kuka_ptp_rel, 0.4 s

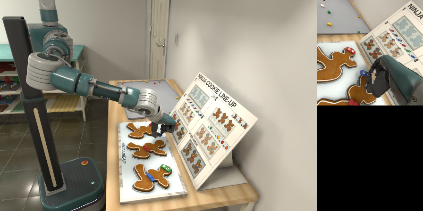R joints 85 110 -102 83 126 -49 -58, 324 -615 52, -1 1 -100, 97 24 0, 3, tips 18 33 107, 19 58 108, 7 45 65, -10 42 58, -22 41 52. Torso joints 685. Base. Camera -67 -1187 554, 48 74 -46, 85 -52 5

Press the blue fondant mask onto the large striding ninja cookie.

PTP_REL {A1 1.00, A2 -1.54, A3 -5.46, A4 -3.76, A5 3.78, A6 4.61, A7 -2.04}
GRIP(0.0)
